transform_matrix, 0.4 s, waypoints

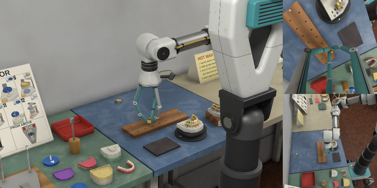R 473 -20 67, -1 -1 -100, -48 88 0, 6, tips 0 -3 198, 12 6 199, -11 5 199. Base. Camera -753 878 869, 74 -52 -42, -58 -82 -1
matrix: -0.877 -0.480 -0.011 0.473 -0.480 0.877 -0.009 -0.020 0.014 -0.002 -1.000 0.067; gripper: 0.006; thumb: 0.000 -0.003 0.198; index: 0.012 0.006 0.199; middle: -0.011 0.005 0.199
base: 0.000 0.000 0.000

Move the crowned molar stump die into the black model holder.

matrix: -0.318 -0.947 -0.045 0.430 -0.948 0.319 -0.011 -0.081 0.025 0.039 -0.999 0.086; gripper: 0.000; thumb: 0.000 0.001 0.197; index: 0.000 0.002 0.195; middle: 0.001 0.002 0.195
